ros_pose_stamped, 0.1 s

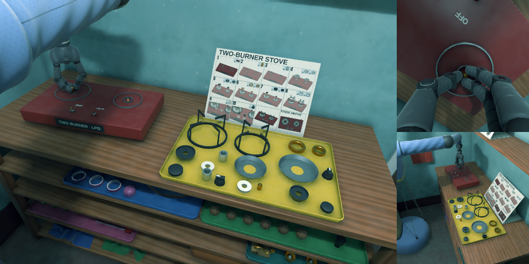R 807 257 106, 0 0 -100, -68 73 0, 1, tips 0 -12 177, 15 15 177, -15 8 177. Base. Camera 14 -562 677, 75 24 -61, 33 -94 5
pose: {position: {x: 0.8073, y: 0.2566, z: 0.1065}, orientation: {x: 0.367, y: -0.930, z: -0.001, w: 0.001}}
gripper: {position: 0.0008}
thumb: {thumb_x: 0.0000, thumb_y: -0.0121, thumb_z: 0.1770}
index: {index_x: 0.0152, index_y: 0.0146, index_z: 0.1773}
middle: {middle_x: -0.0152, middle_y: 0.0078, middle_z: 0.1774}
base: {forward: 0.0000, left: 0.0000, turn_left: 0.000}

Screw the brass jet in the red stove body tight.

pose: {position: {x: 0.8036, y: 0.2572, z: 0.1063}, orientation: {x: 0.157, y: -0.988, z: -0.002, w: 0.002}}
gripper: {position: 0.0000}
thumb: {thumb_x: 0.0000, thumb_y: -0.0072, thumb_z: 0.1751}
index: {index_x: 0.0152, index_y: 0.0133, index_z: 0.1767}
middle: {middle_x: -0.0152, middle_y: 0.0087, middle_z: 0.1774}
